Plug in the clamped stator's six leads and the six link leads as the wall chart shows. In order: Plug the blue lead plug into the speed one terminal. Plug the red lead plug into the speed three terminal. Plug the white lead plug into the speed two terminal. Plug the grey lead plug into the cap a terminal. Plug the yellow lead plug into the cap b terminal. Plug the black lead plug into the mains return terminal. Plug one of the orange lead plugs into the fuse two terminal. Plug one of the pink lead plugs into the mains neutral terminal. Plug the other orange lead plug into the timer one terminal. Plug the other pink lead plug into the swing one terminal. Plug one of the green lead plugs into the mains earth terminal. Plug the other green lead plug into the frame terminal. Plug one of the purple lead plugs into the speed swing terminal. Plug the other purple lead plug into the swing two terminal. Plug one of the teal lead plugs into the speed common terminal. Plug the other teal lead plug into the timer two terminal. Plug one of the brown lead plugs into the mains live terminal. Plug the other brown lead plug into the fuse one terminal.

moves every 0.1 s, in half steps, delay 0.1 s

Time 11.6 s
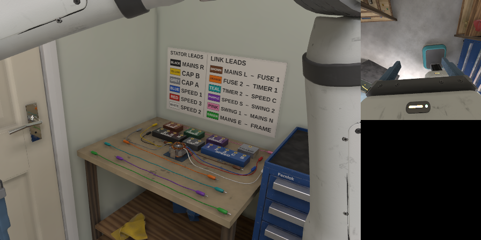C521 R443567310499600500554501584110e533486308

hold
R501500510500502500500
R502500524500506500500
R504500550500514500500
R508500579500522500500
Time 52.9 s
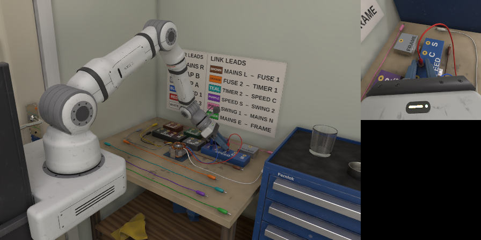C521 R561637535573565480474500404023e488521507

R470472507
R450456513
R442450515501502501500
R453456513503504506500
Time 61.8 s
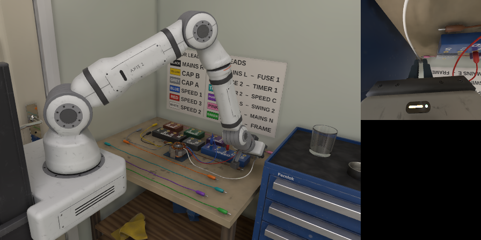C521 R588630507556560556424511564011e515512461

R479470513496462513500
R479470513493462513500
R477472511490462513500
R476474510490462513500
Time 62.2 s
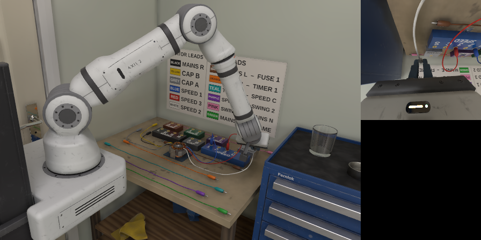C521 R584623510534567566409506541011e513508457

R476474510487464513500
R476474513486464511500
R476474513483464508500
R476476510482466507500
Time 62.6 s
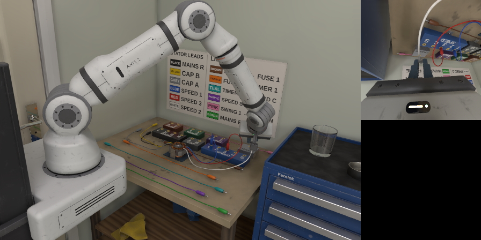C521 R579618512513574567402500518011e512506457

R477476508482466507500
R476478510479466507500
R476478510476466504500
R476478510476468501500
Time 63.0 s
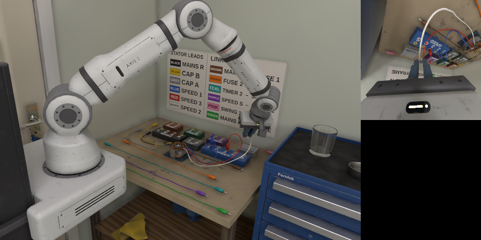C521 R574612515491583555401495490011e511505460

R476478510477468500500
R477480511477468497500
R477482514476468496500
R477484514477470494500
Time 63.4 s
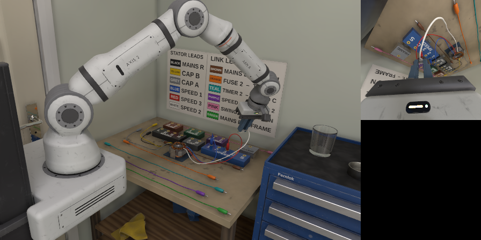C521 R569608517480591536406492468011e508505466

R477484514477470491500
R477486514476470490500
R479486515477470489500
R477490517479470487500
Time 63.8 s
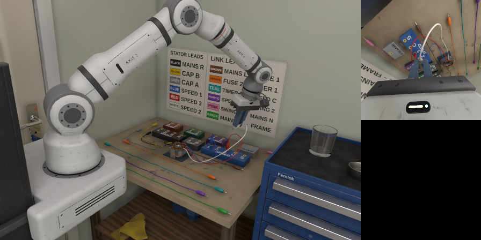C521 R564605520480597515414490450011e504504473

R480492517480470483500
R479496518482470482500
R480498520483470483500
R480502520485470482500
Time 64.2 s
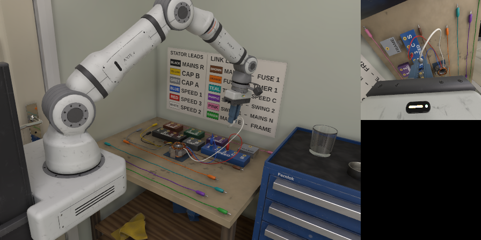C521 R559603524490599496426490433011e498501480

R482506521486468480500
R482508521487468479500
R483512520489470477500
R486516520492470477500
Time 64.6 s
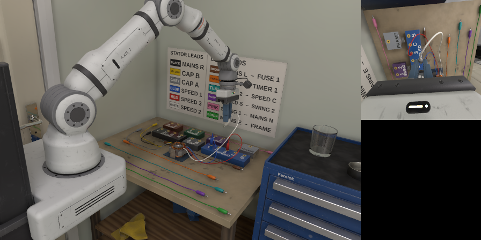C521 R556604528504599486440492420011e491499485

R486518520494468477500
R487522518496466479500
R490524518496466479500
R491526517497466480500
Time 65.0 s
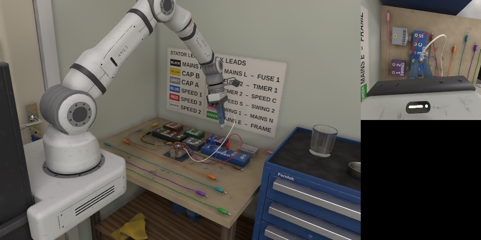C521 R553608532525596484459495409011e485497489

R494528514500466480500
R496530513501466482500
R496530513501466482500
R496530513503466483500
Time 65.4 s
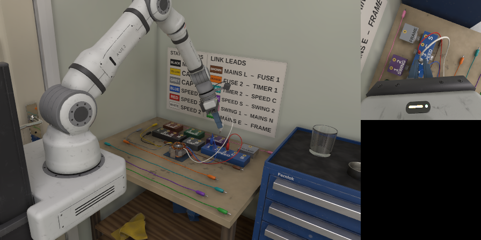C521 R551614536544590492485498401011e482497491

R497532511504464484500
R499532510503462486500
R500530508501462487500
R500524508503462489500
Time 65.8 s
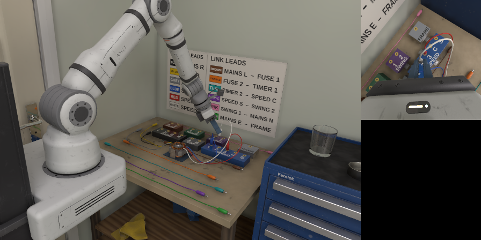C521 R551620538553584505508501400011e483498493

R500520508504464490500
R500514506503470492500
R499508504501480496500
R500502503501490499500
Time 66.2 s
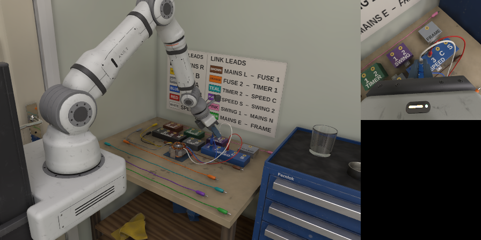C521 R550626540556579522536500407011e485500492

R500500500
hold
hold
R500510497497500503500
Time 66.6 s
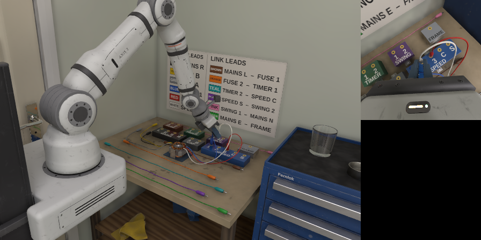C521 R550626540556579525540501408011e486500492

R500520497496500507500
R501520499
R503516500500500503500
R504512501
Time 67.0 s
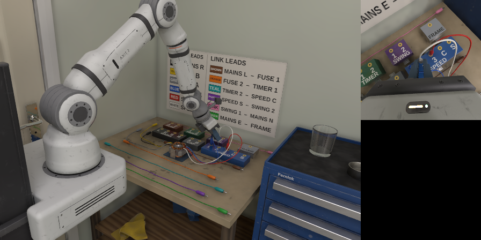C521 R550630540553581524540500408011e487502493

R508510503
R508508503
R506508503
R503510503
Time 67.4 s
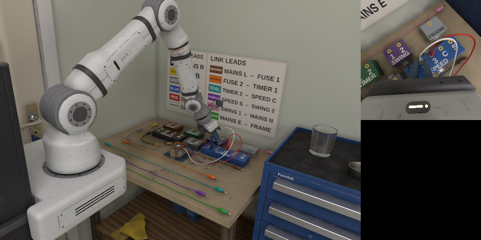C521 R552632540553582524540501408011e489504493

R501512501
R499516499
R499522499
R499530499
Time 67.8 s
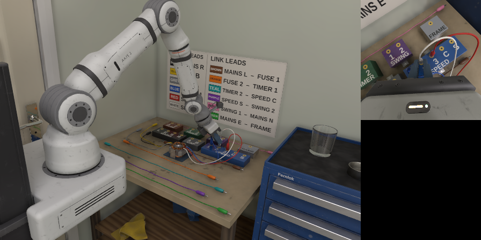C521 R552634541553581524540501408011e490506494

R499532499
R497532497
R497530497
R497520497
